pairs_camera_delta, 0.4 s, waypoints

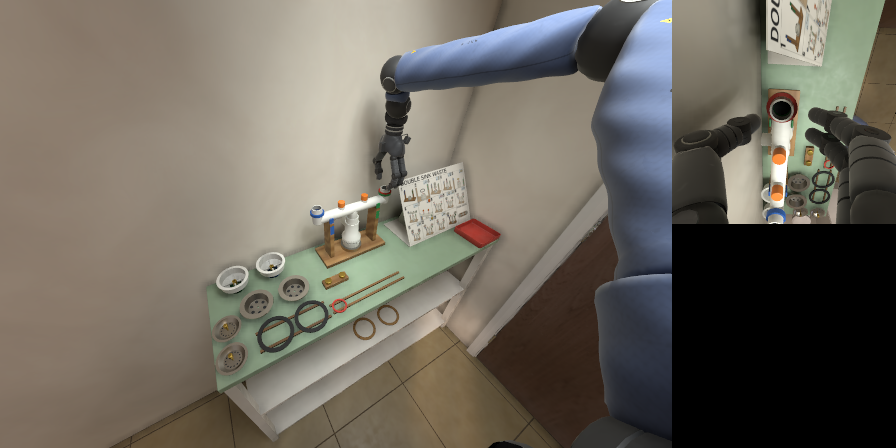R 195 -173 877, 0 77 64, 47 56 -68, 61, tips 0 -42 177, 15 41 178, -15 41 178. Base. Head -8 38. Camera 717, 0 -78 -62

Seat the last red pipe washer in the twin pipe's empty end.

position x=-27 y=+40 z=-56 rotation rx=-0.1 ry=+0.0 rz=+0.0 grip=+1 thumb thumb_x=+0 thumb_y=+0 thumb_z=+0 index index_x=+0 index_y=+1 index_z=+0 middle middle_x=+0 middle_y=+1 middle_z=+0 | head pan=+0.1 tilt=+0.0
